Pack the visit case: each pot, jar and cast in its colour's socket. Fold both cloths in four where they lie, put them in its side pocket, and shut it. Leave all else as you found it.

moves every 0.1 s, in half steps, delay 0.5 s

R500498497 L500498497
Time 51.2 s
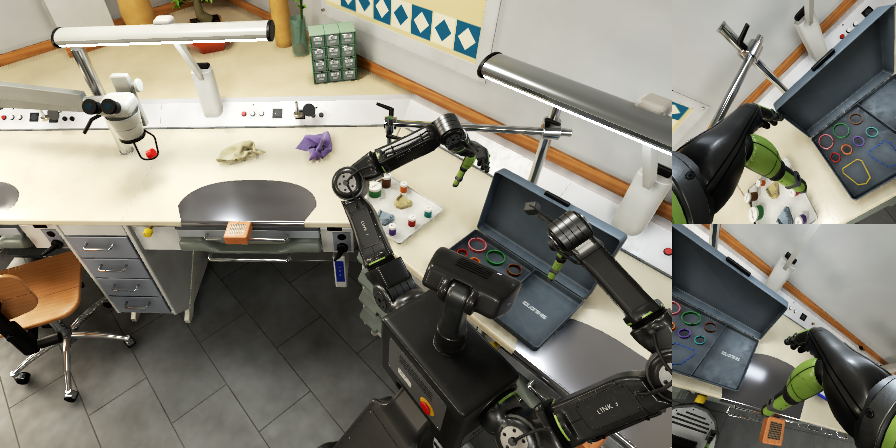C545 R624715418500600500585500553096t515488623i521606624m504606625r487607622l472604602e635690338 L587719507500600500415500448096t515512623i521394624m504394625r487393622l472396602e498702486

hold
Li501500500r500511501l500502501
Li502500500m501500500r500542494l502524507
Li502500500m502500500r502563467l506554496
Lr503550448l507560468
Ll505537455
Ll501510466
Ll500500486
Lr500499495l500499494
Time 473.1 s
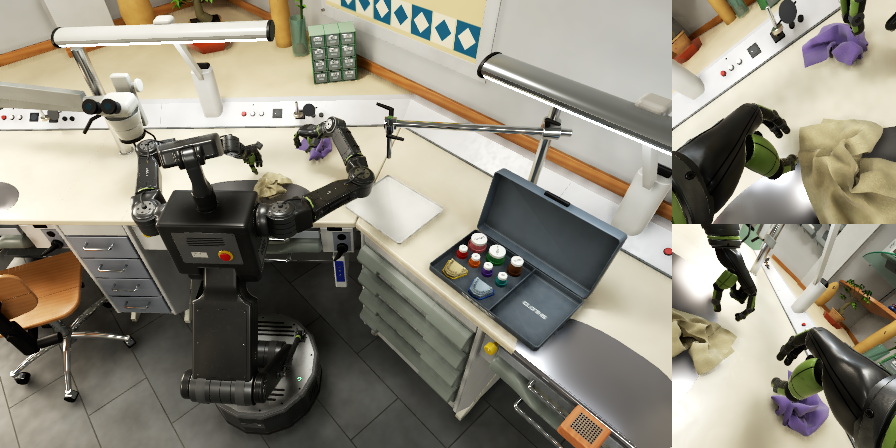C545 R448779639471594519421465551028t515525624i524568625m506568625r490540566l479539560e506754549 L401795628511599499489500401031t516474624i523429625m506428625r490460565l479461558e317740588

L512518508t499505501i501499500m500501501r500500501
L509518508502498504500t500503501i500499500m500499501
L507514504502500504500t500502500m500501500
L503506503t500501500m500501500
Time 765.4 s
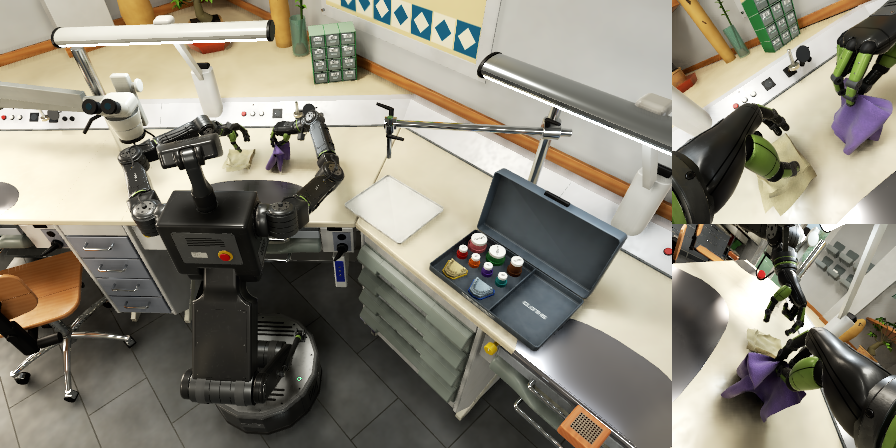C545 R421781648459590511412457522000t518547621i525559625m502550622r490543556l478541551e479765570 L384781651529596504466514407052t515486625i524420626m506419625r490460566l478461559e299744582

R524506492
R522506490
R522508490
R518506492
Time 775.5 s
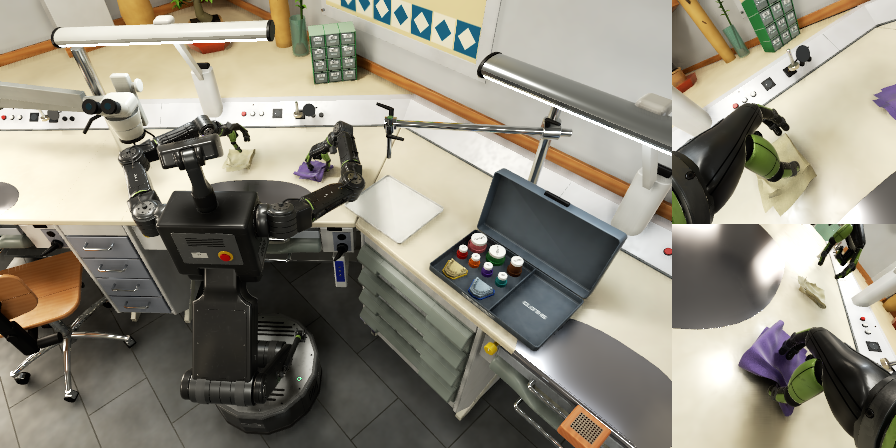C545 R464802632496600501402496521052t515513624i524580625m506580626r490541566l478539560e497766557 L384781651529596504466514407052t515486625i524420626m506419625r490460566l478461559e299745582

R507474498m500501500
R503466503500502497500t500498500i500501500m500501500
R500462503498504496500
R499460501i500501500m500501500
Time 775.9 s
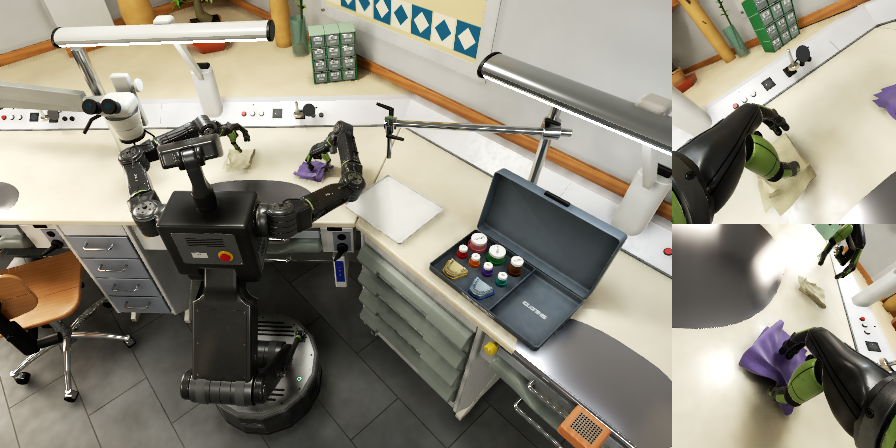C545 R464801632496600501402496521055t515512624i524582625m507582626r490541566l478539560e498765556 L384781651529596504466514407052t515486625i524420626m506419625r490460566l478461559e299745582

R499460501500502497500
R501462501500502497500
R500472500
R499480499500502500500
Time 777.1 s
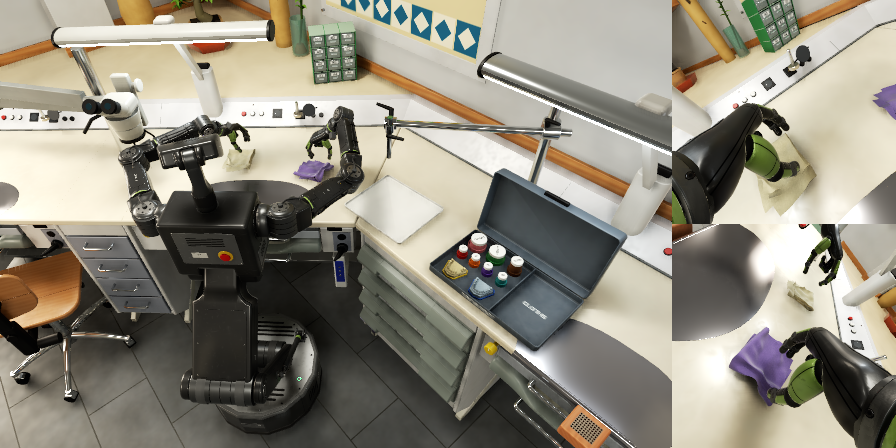C545 R466786633499600500403499524059t515510624i524584625m507584625r490541566l478539560e496758559 L384781651529596504466514407052t515486625i524420626m506419625r490460566l478461559e299745582

R479524500500520500500t500501500i500497500m500497500r500500501l500500501e508510491
R482522500500518500500t500506500i500497500m500496500r501500500l500501500e508510488
R486522498500516500500t499498500i500499500m500500501r500500501l500500501e507510490
R494520497m500501500
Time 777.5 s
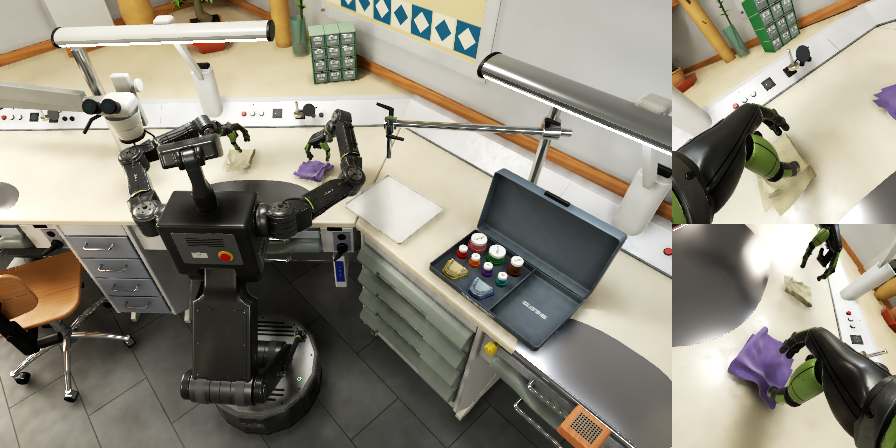C545 R464790633500600501406500533053t515514624i524582625m507581625r490540565l479539559e498761557 L384781651529596504466514407052t515486625i524420626m506419625r490460566l478461559e299745582

R500516494t500497500i500501500m500501500
R504516493
R504516496
R504516496
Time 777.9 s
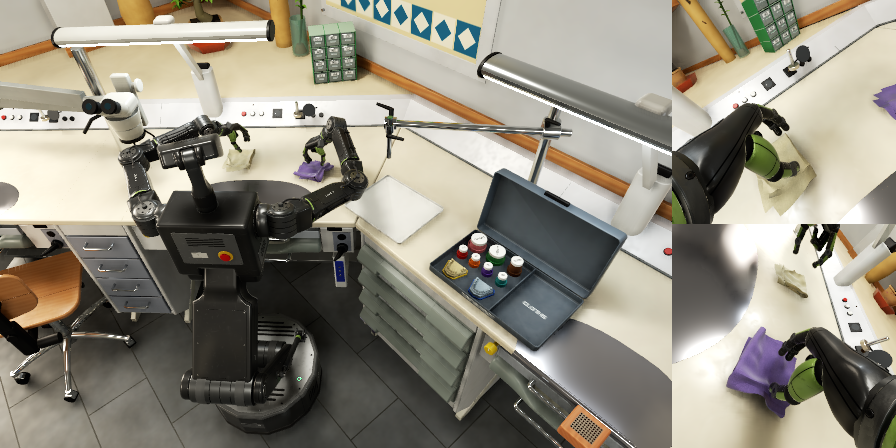C545 R460795634500600500411500546044t515519624i524578625m506577625r490540566l479539559e500763554 L384781651529596504466514407052t515486625i524420626m506419625r490460566l478461559e299744582

R504516496
R503514497
R501510496
R500510497
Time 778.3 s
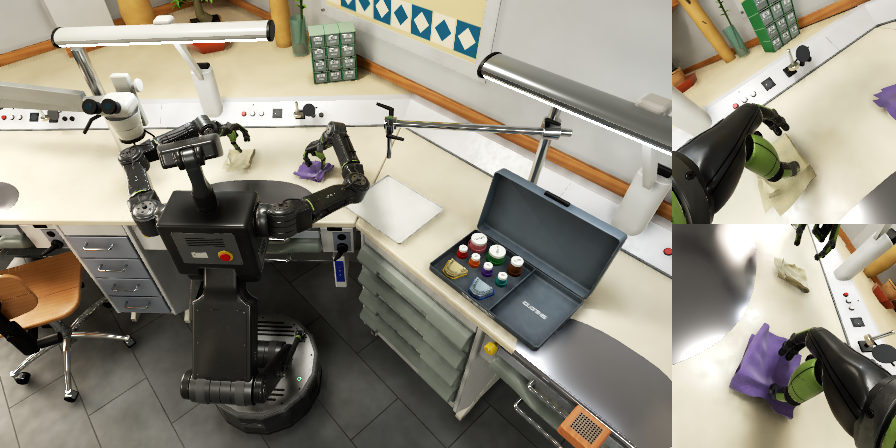C545 R461799633500600500412500547047t515516624i524578625m507578625r490540566l479539560e501765553 L384781651529596504466514407052t515486625i524420626m506419625r490460566l478461559e299744582

R500510497
R500508497
hold
R500502497
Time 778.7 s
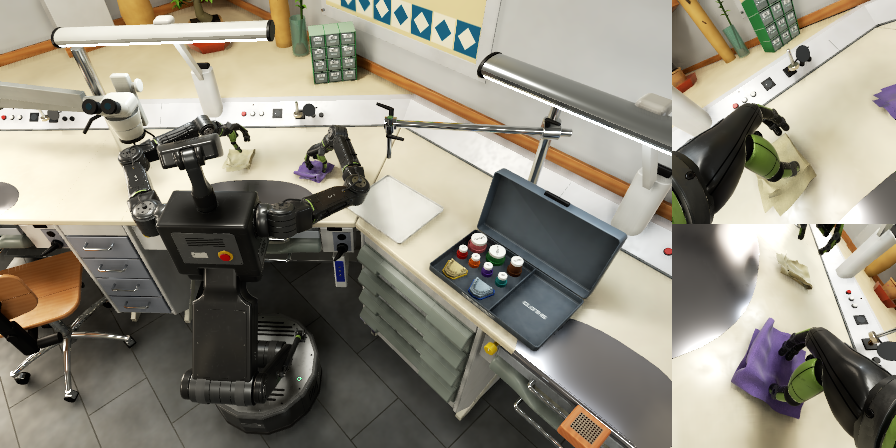C545 R461803633500600500412500547048t515516624i524578625m507578625r490540566l479539560e501766552 L384781651529596504466514407052t515486625i524420626m506419625r490460566l478461559e299744582

hold
hold
hold
R500492497t500499500i500499500
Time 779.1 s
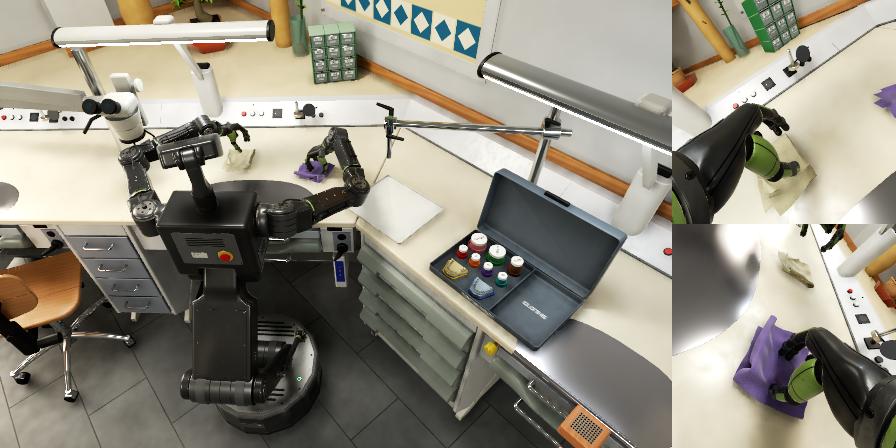C545 R461804632500600501412499547048t515516624i524578625m507578625r490540566l479539560e501767552 L384781651529596504466514407052t515486625i524420626m506419625r490460566l478461559e299744582

R500480497
R503468497
R503462497
R503460494
R501462496i500501500
R501476496
hold
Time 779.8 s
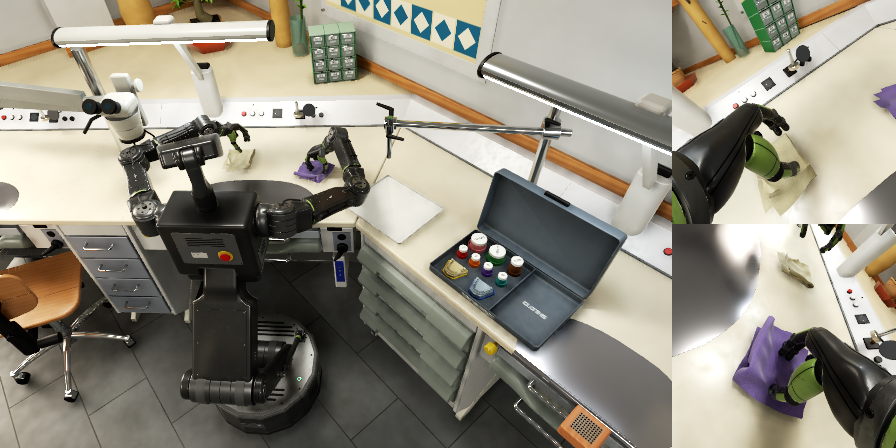C545 R462802632500600500412500547048t515515624i524578625m507578625r490540566l479539560e502766552 L384781652529596504466514407052t515486625i524420626m506419625r490460566l478461559e299744582

hold
hold
L496502502500498503500
L492506506499494507500i500501500m500501500
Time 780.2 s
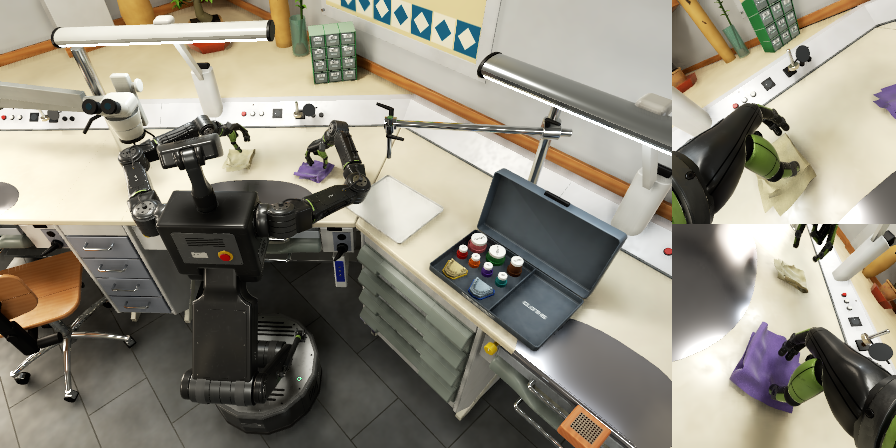C545 R463795632500600501412500547048t515515624i524578625m507578625r490540566l479539560e502763552 L384781651529596504466514407052t515486625i524420626m506419625r490460566l478461559e299744582

L487514512496490510500
L484518515496486513500t500499500
L481520518498484514500
L481520518497484516500t500498500i500501500m500501500
L481520518497484516500t500499500
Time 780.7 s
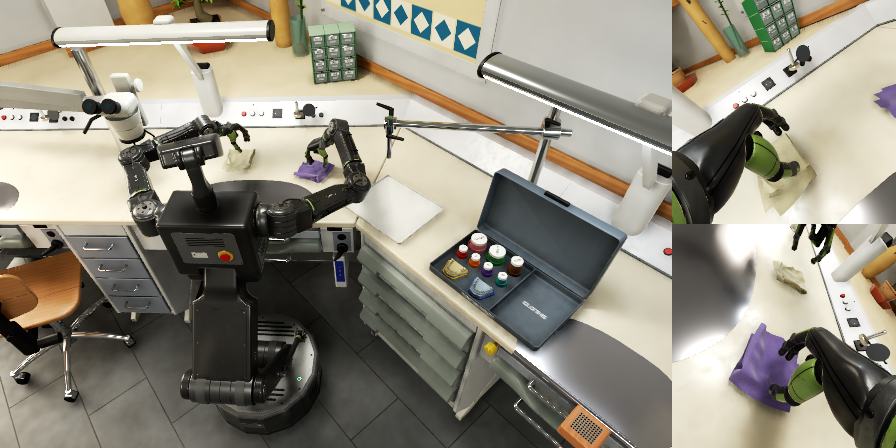C545 R463794632500600500412500547048t515515624i524578625m507578625r490540566l479539560e502763552 L384781652528596504467514407052t515486625i524420626m506419625r490460566l478461559e299744583

L484520518497486516500
L483522517498488514500
L485524514498488511500
L489526509499490507500
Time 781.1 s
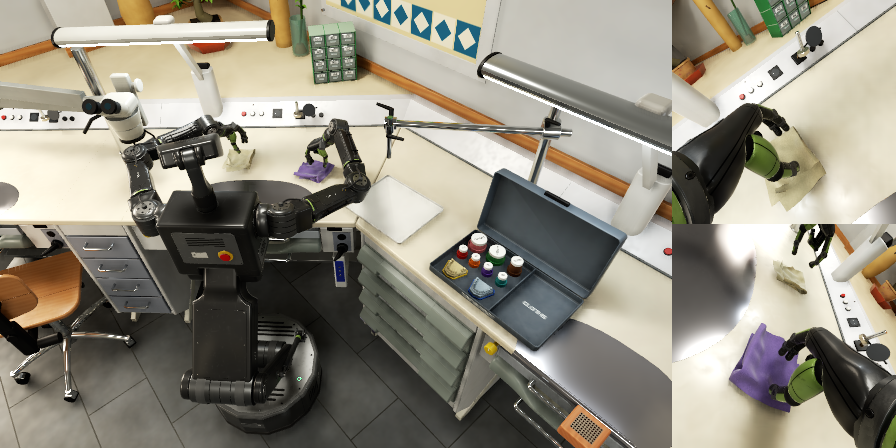C545 R463795632500600500412500547048t515515624i524578625m507578625r490540566l479539560e502763552 L380786656518598504476509403051t515486625i524420626m506420625r490460566l478461559e304743585

L492528506499494507500
L490528505499494507500
L492526506500496506500
L495522503500498503500
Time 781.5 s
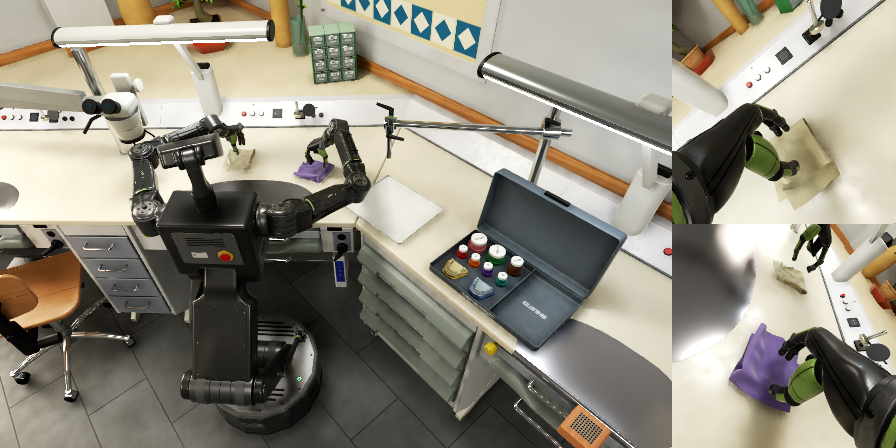C545 R463795632500600500412500547048t515515624i524578625m507578625r490540566l479539560e502763552 L376791660506600503485504401049t515485625i524421626m506421625r490460566l478461559e309744586

L497516500
L497512497
L497512497
L499514499
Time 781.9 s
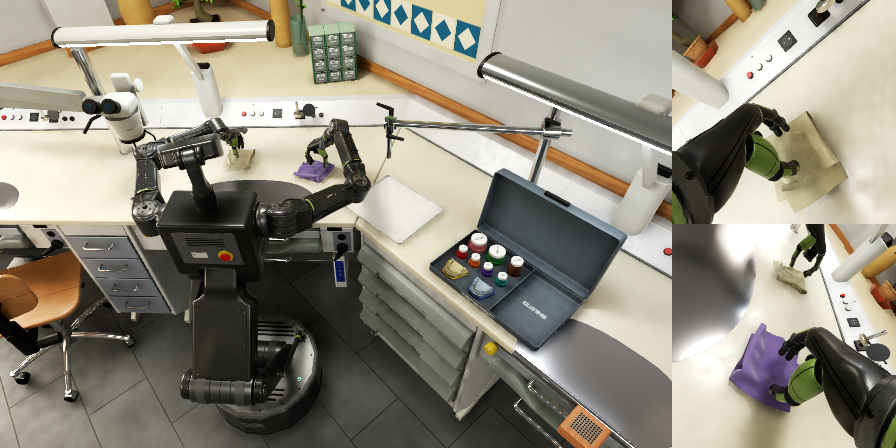C545 R463795632500600500412500547048t515515624i524578625m507578625r490540566l479539560e502763552 L374797662501600502491502400049t515485625i524421626m506421625r490460566l478461559e311746587

L499514499
Re497502503 L499512499e504500501
L499512499
L499506499
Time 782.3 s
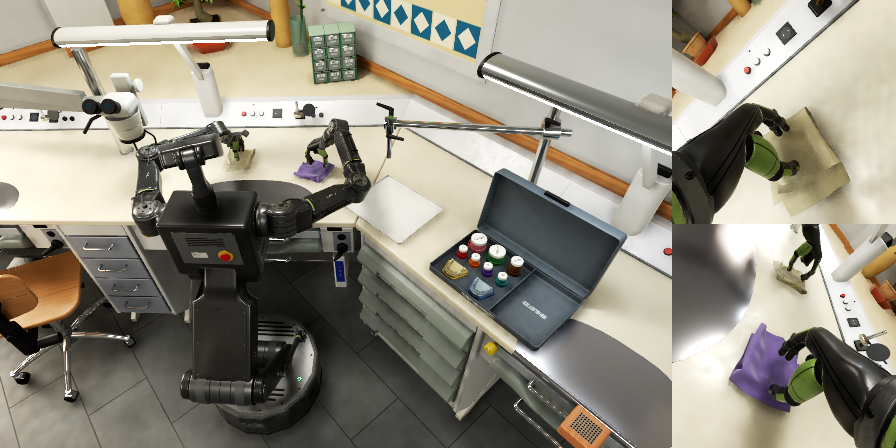C545 R463795632500600500412500547048t515515624i524578625m507578625r490540566l479539560e502763552 L374801663500600502491502400049t515485625i524421626m506421625r490460566l478461559e312748587

L497504497
hold
hold
hold
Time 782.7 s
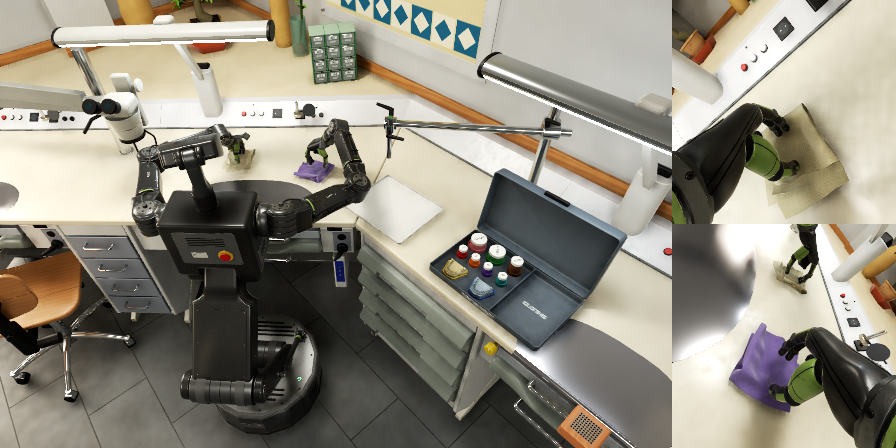C545 R463795632500600500412500547048t515515624i524578625m507578625r490540566l479539560e502763552 L374805663500600502491502400049t515485625i524421626m506421625r490460566l478461559e312748588

Lt500496499i500503499m500502499
Lt501491499i499505499m500505499r500499498l501500498
Lt501486498i499507499m500507499r500500497
L499502499i499506499m500506499r500500497l501500497
Lt501492499i500506500m500505500r500500497
Lt500497500r500500497l501500498
Lt500500501i500501500l500500498
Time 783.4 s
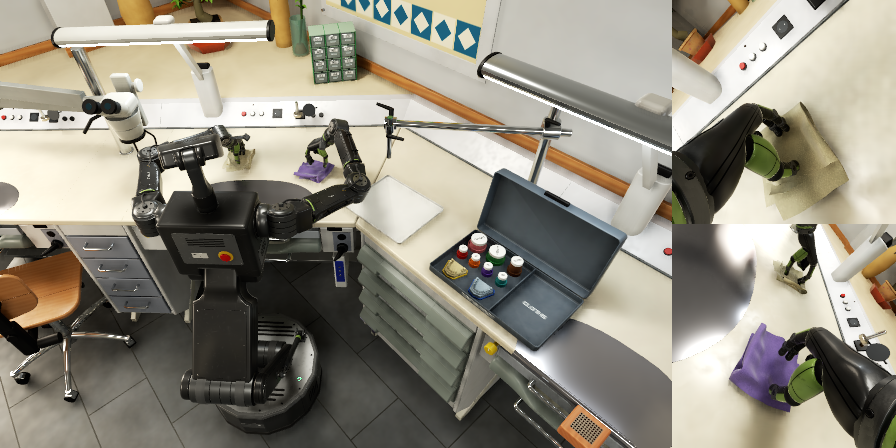C545 R463795632500600500412500547048t515515624i524578625m507578625r490540566l479539560e502763552 L374805663500600502491502400046t515484624i524423625m506422625r490460566l478461559e312749588

Lt500503500i500499500m500499500r499500500l500500499
Lt500506501i500497501m500497501r500500503l500500502
Lt499508501i501496501m500496501r500500504
Lt499508502r500499503
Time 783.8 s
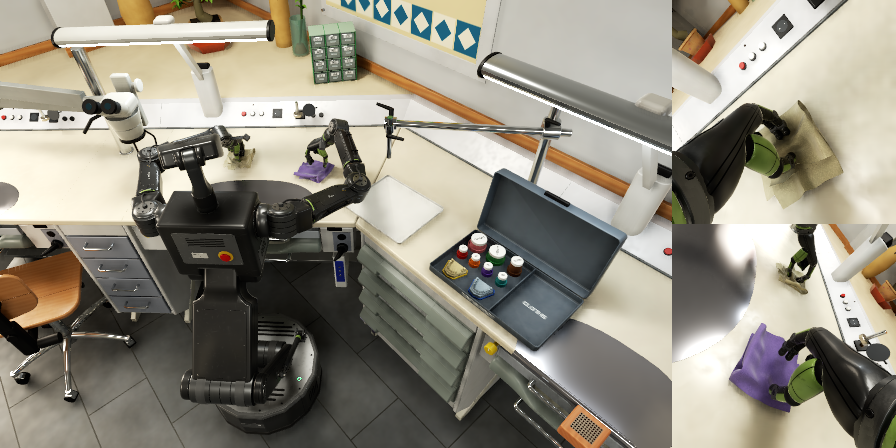C545 R463795632500600500412500547048t515515624i524578625m507578625r490540566l479539560e502763552 L374805663500600502491502400026t516471623i523430625m506430624r490460562l479461556e312749588

Lt500507501i501497500r500500502l500500502
Lt500504501i500499500m500501500r500500502
Li500501500l500500502
Lt500501500i500501500m501500500
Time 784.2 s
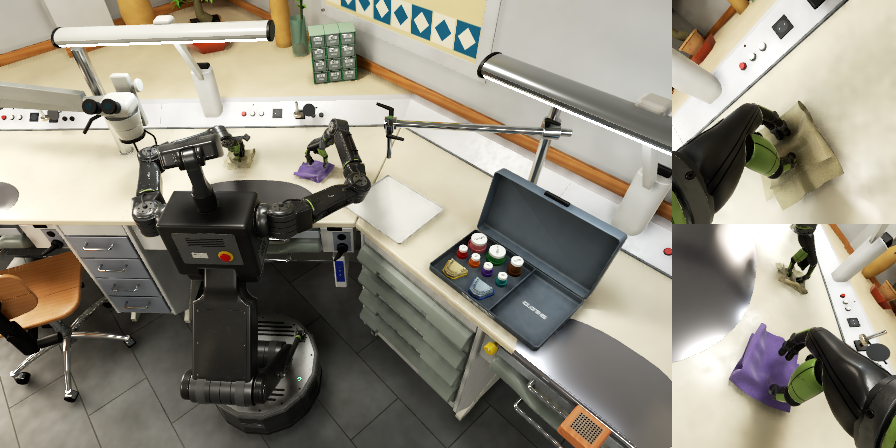C545 R463795632500600500411500547048t515515624i524578625m507578625r490540566l479539560e502763552 L374805663500600502491502400032t515475624i523429625m506428625r490460563l479461557e312749588

Lt501491498i499504499m500504499r500499499
Lt502482496i499508498m500508498r500500497l500500497
Lt502478494i499510498m499510497l501500497
Lt501486496r500500497
Lt500497500i500503500m500502500r500500497l501499498
Lt499504502i500500501m500500501r500500497l500500498
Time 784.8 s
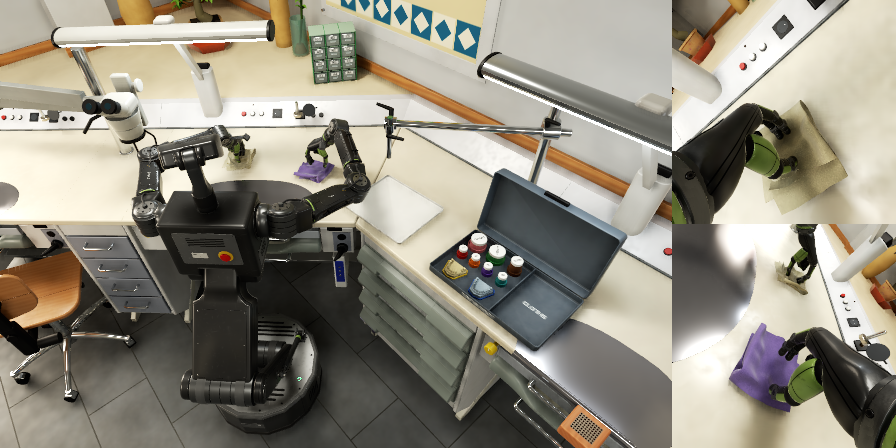C545 R463795632500600500412500547048t515515624i524578625m507578625r490540566l479539560e502763552 L374805663500600502491502400034t515477624i524428625m507428625r490460566l479461559e312749588

Lt499505502l500500498
Lt499506502i500498501m500498501r499500500l501500500
Lt499509503i501497501m500497502r500500503l500500503
Lt500510502i501495501m500496501r500500504
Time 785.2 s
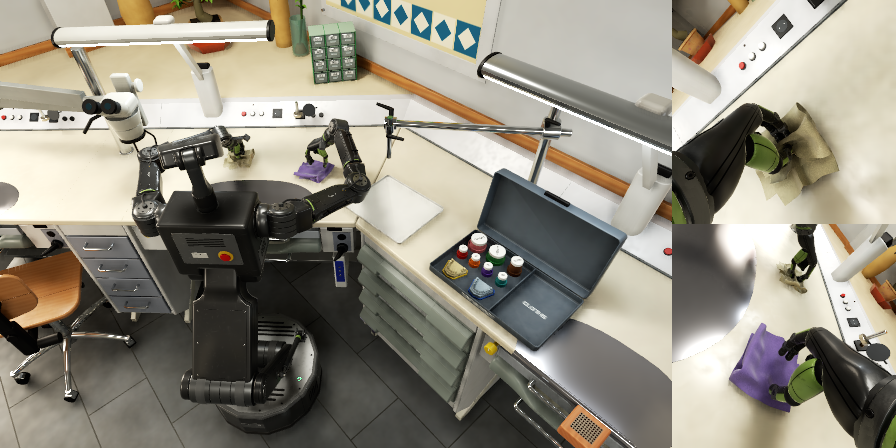C545 R463795632500600500411500547048t515515624i524578625m507578625r490540566l479539560e502763552 L374806663500600502491502400008t516459620i523437624m506437623r490460562l479461556e312749588

Lt500509502m500496501l500500504
Lt500508501i500496501r500500502l500500502
Lt500507501r500500502l500500502
Li500498500
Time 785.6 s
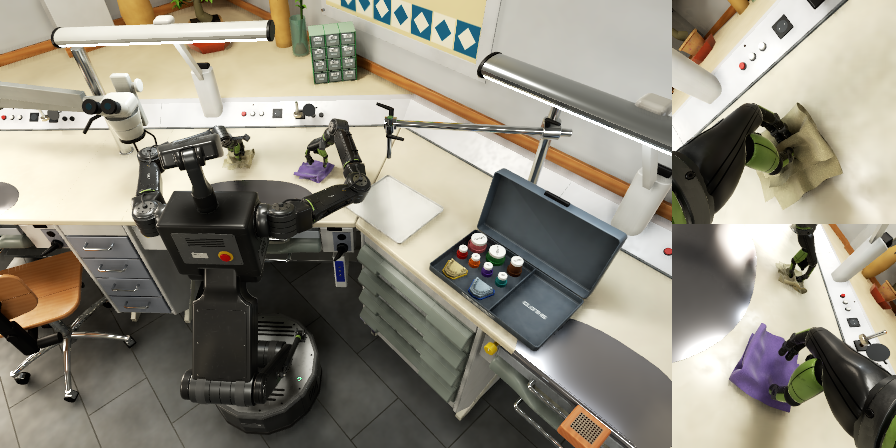C545 R463794632500600500412500547048t515515624i524578625m507578625r490540566l479539560e502763552 L374806663500600502491502400016t515466623i523436625m506435624r490460561l479460556e312749588

hold
hold
hold
Li500501500
hold
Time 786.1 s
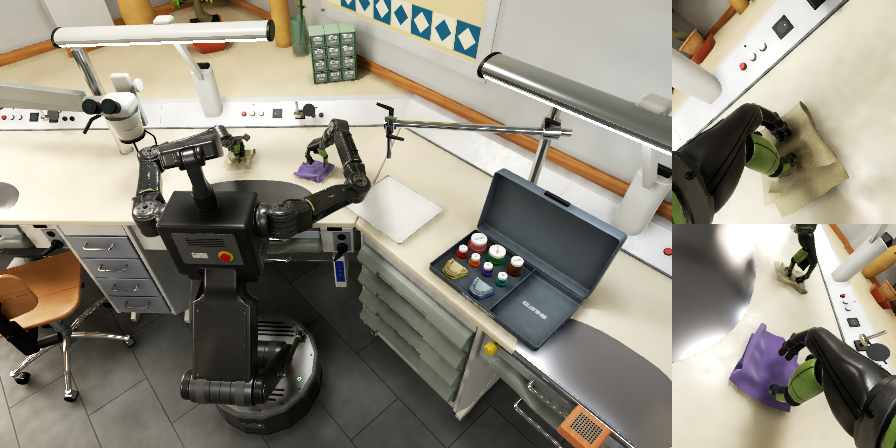C545 R463795632500600500412500547048t515515624i524578625m507578625r490540566l479539560e502763552 L374805663500600502491502400029t515475624i524431625m506431625r490460566l479461560e312749588

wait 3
Lt500506500i500498500m500498500
hold
Lt501507500i500497500m500497500
Lt501507500i500496500m500496500
Lt501507501i500496500
hold
Lt500507500i500495500m500497500
Li500497500
Lt500506500i500497500m500496500
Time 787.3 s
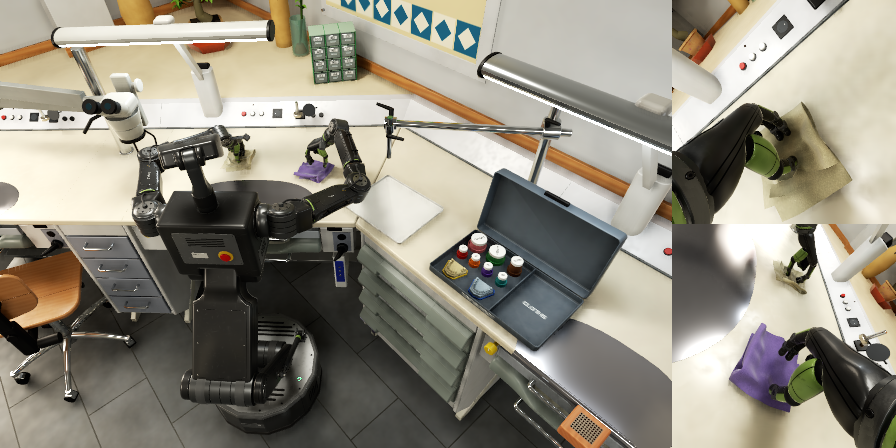C545 R463795632500600500412500547048t515515624i524578625m507578625r490540566l479539560e502763552 L374805663500600502491502400035t515479624i524429625m506429625r490460566l479461560e312749588

Lt500505500i500498500m500496500
hold
L497504497
hold
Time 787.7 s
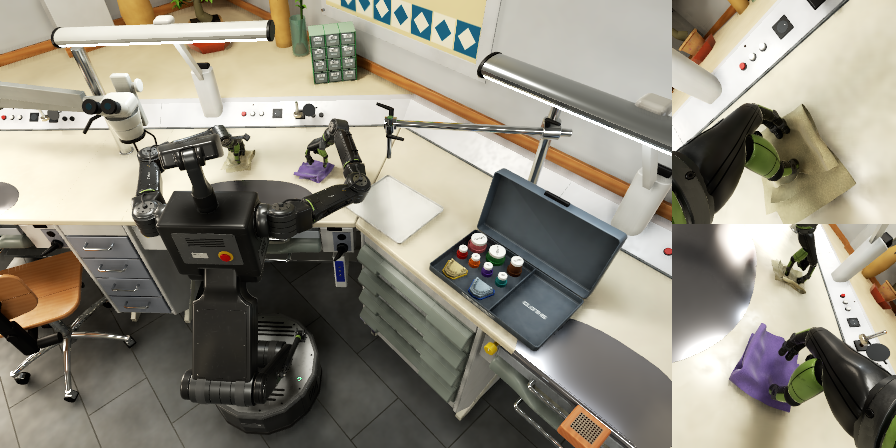C545 R463795632500600500412500547048t515515624i524578625m507578625r490540566l479539560e502763552 L374805663500600502491502400045t515485624i524424625m506425625r490460566l479461560e312749588

L497506497t500502500
Lt500501501
hold
Lt500500501
L497508497t500499500i500501500m500501500
Lt500493499i500503500m500503500r500499499l500500499
Lt501489498i500505499m500505499r500500497l501500497
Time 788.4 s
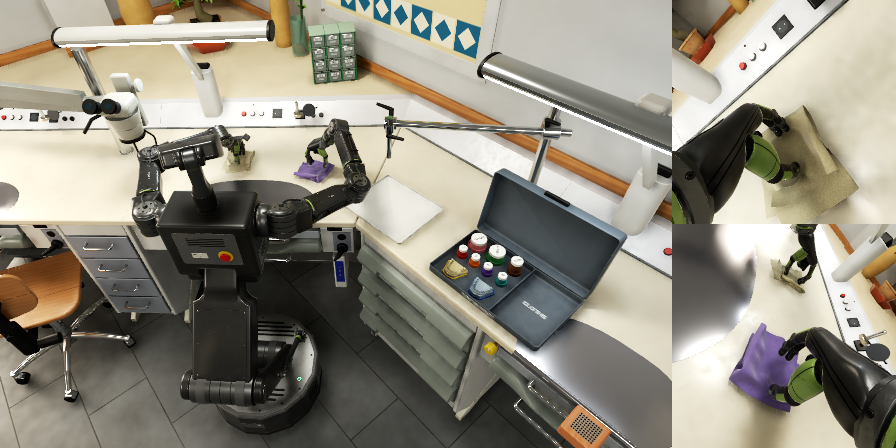C545 R463794632500600500412500547048t515515624i524578625m507578625r490540566l479539560e502763552 L374805663501600502491502400051t515487625i524422625m506421625r490460566l479461560e312749588

Lt501490499
Lt501495500i500503500m500503500r500500497l501500497
L499506499r500500497l500500498
Lt500500501l500500498
Lm500499500l500500499
Lt500502500i500498500m500498500r500500502l500500502
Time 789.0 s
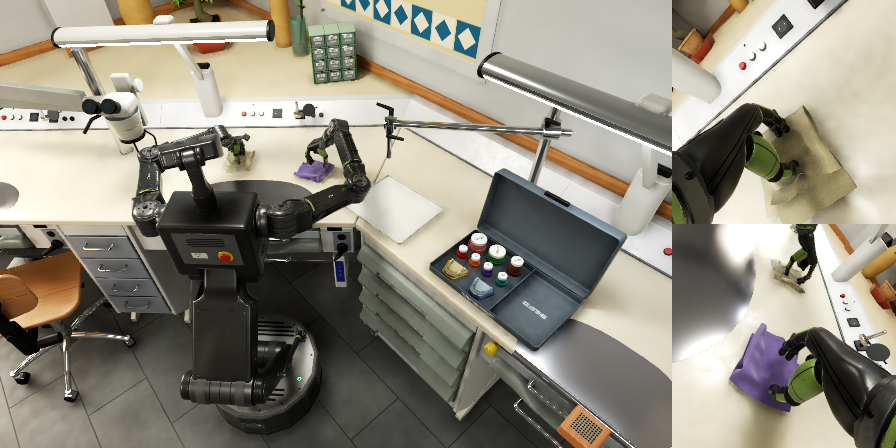C545 R463794632500600500412500547048t515515624i524578625m507578625r490540566l479539560e502763552 L374805663500600502491502400041t515481623i524425625m506425624r490460564l479461558e312749588

Lt500504500i500496500m500497500r499499504l500500502
hold
Lt500504501i500497501m500498501r500500503l500500502
Lt500503501i500500501m500501501r500500502l500500503
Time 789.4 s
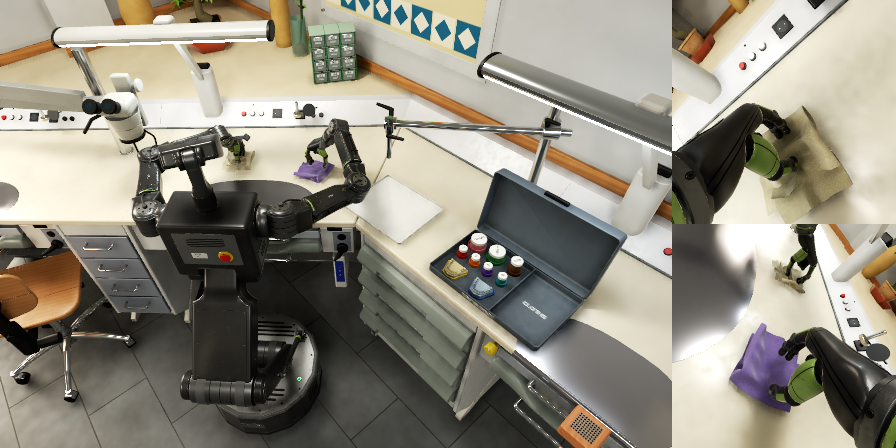C545 R463794632500600500412500547048t515515624i524578625m507578625r490540566l479539560e502763552 L374805663501600502491502400037t515479624i523427625m506426625r491460561l479461555e312749588

Lt501498500i500501500m500501500r500500501l500500502
Lt501492499i500504499m500504499r500500498l500500499
Lt501486498i500507499m500506499r500500497l501500497
Lt501484497i499508499m500508498r500500497
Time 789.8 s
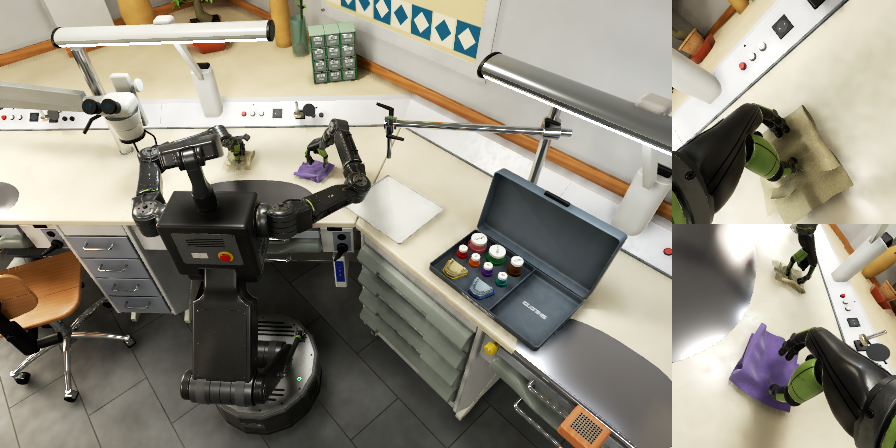C545 R463794632500600500412500547048t515515624i524578625m507578625r490540566l479539560e502763552 L374805663501600502491502400042t515480624i523424626m506424625r490460566l478461559e312749588

Lt502480495i499511498m500510497r500500497l501499498
Lt501489497m500507498r500500497l501500498
Lt500498500i500505499m500503500r500500497l500500498
Lt499505503i500501501m500500502r500500497l500500498
Lt499506502i500500501
Lt499507502i500498501m500498501r500500501l500500501
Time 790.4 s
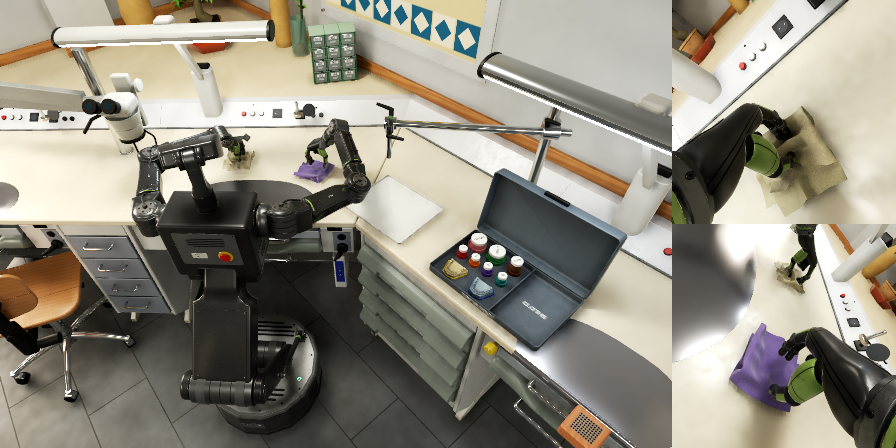C545 R463795632500600500412500547048t515515624i524578625m507578625r490540566l479539560e502763552 L374806663501600502491502400021t516466622i523430625m506431624r490460563l479461557e312749588

Lt499510502i501496501m500496501r500500504
L497504497t500511502i501495501m500495501r500501504l500501505
Lt500511502i501494501m500495501r500500502
Lt500510502m500496501r500500502l500500504
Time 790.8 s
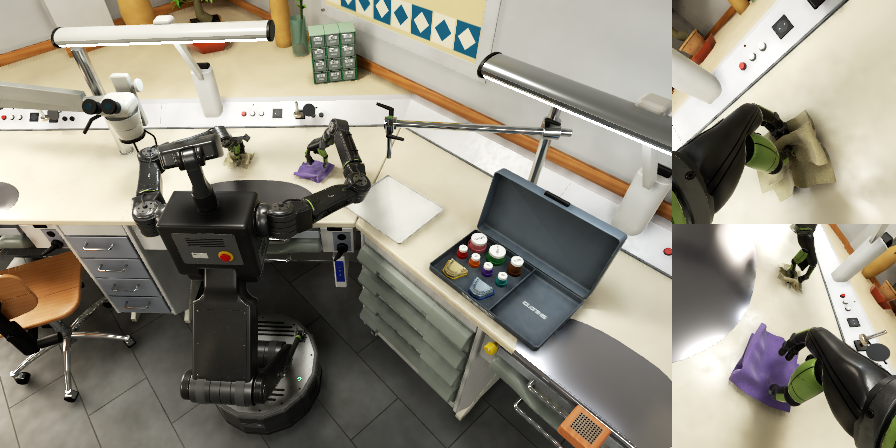C545 R463794632500600500412500547048t515515624i524578625m507578625r490540566l479539560e502763552 L374806663501600503491503400012t516463622i523436624m506435624r490460559l479460554e312749588

Lt500509501i500496501r500500502
Lm500498501
Lt501507501r500499502
Lt501501501i500501500m501500500
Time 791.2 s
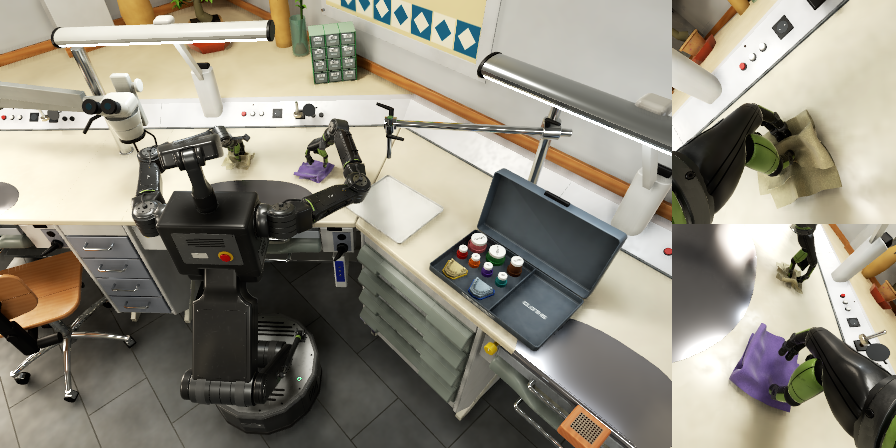C545 R463794632500600500412500547048t515515624i524578625m507578625r490540566l479539560e502763552 L374805663501600503491503400024t515471623i523433625m506432625r490461563l478461557e312749588

Lt501490499i500506499m500504499r500499499l501500498
Lt502481495i499510497m500509497r500500497
Lt502478494i499511497m499510497l501500497
Lt501487496r500500497
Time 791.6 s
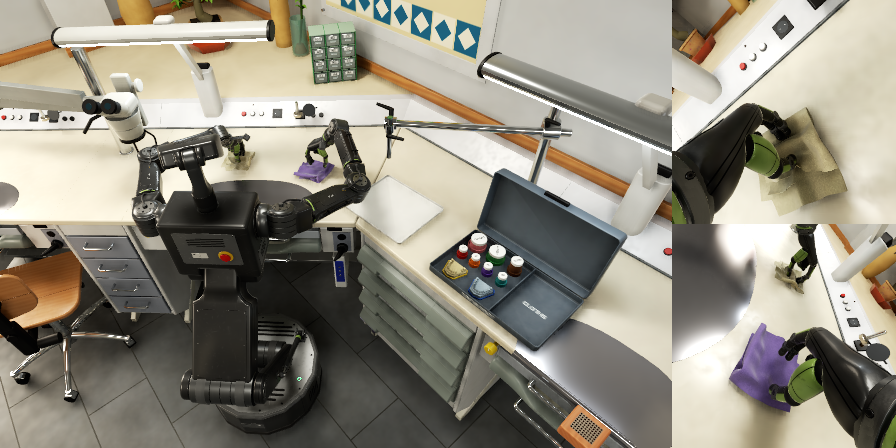C545 R463794632500600500412500547048t515515624i524578625m507578625r490540566l479539560e502763552 L374805663501600502491502400033t515477624i524429626m506429625r490461565l478461560e312749588

Lt500499500i500502500m500501500r500500497l501500497
Lt500505502i500500501m500499501
Lt500507503i500499501r500500497l500500498
Lm500499501l500500498
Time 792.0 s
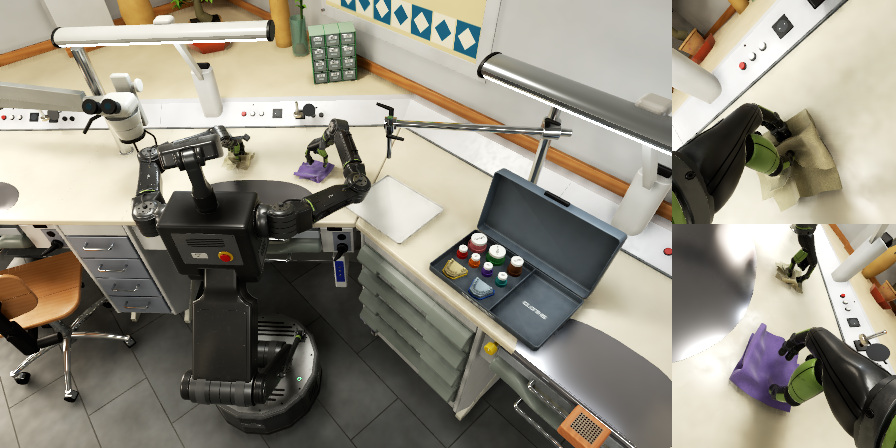C545 R463795632500600500412500547048t515515624i524578625m507578625r490540566l479539560e502763552 L374806663500600502491502400010t516462621i523437623m506437623r490460564l479461558e312749588

Lt500505502r499499499l500499499
Lm500499501l500499500
Lt500504501r499499502l500500501
Li501499501l500500502
